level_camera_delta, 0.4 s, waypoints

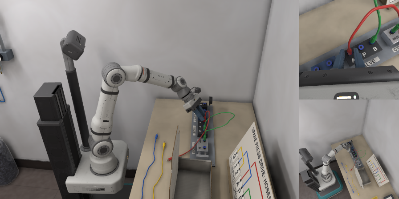R 249 894 1208, 58 73 -37, -54 1 -84, 22. Base. Camera 965, -2 54 84, 100 5 0

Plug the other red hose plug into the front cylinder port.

R463487510487495510500 B500500500
